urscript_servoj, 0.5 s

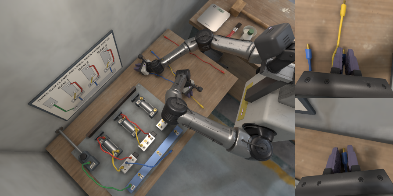R joints 71 16 -98 63 19 -44 -97, 744 -80 22, 82 5 -57, 6 -100 0, 19. L joints 92 0 -123 94 121 -73 54, 347 -24 38, -48 23 -85, 44 90 0, 11. Torso joints 286. Base. Camera 452 441 1170, 12 -28 -95, -92 -38 0
servoj([1.2369, 0.2707, -1.7177, 1.1005, 0.3298, -0.7714, -1.6881]) # right
rq_move(203) # right
servoj([1.6061, 0.0068, -2.1432, 1.6475, 2.1032, -1.2804, 0.9390]) # left
rq_move(225) # left
set_torso([0.286])
set_base([0.000, 0.000, 0.0000])

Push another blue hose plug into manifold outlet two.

servoj([1.2343, 0.2687, -1.7182, 1.0956, 0.3285, -0.7682, -1.6873]) # right
rq_move(254) # right
servoj([1.6068, 0.0078, -2.1432, 1.6494, 2.1030, -1.2800, 0.9394]) # left
rq_move(255) # left
set_base([0.000, 0.000, 0.0006])
